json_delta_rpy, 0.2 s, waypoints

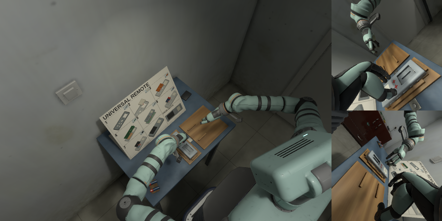R 430 -218 86, 31 2 -95, 32 94 12, 31, tips 13 10 91, 13 69 92, 5 37 62. L 441 -36 75, 7 -3 -100, -9 100 -3, 26, tips 13 -21 104, 18 -59 105, 4 -60 105. Base. Camera 164 281 1126, 39 -32 -86, -68 -73 -3

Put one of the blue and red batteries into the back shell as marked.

{"right": {"position": {"x": -1.0, "y": 1.5, "z": 0.4}, "rotation": {"roll": -0.1, "pitch": 0.0, "yaw": 0.0}, "thumb": {"thumb_x": 0.3, "thumb_y": 0.3, "thumb_z": -0.1}, "index": {"index_x": 0.0, "index_y": 0.2, "index_z": 0.0}, "middle": {"middle_x": 0.0, "middle_y": -0.3, "middle_z": -0.6}}, "left": {"position": {"x": -9.3, "y": 46.4, "z": -1.3}, "rotation": {"roll": -6.2, "pitch": -5.4, "yaw": 12.8}, "grip": 0.38, "thumb": {"thumb_x": 0.0, "thumb_y": 2.4, "thumb_z": 0.3}, "index": {"index_x": 0.0, "index_y": -1.2, "index_z": 0.1}, "middle": {"middle_x": 0.0, "middle_y": -0.8, "middle_z": 0.0}}}
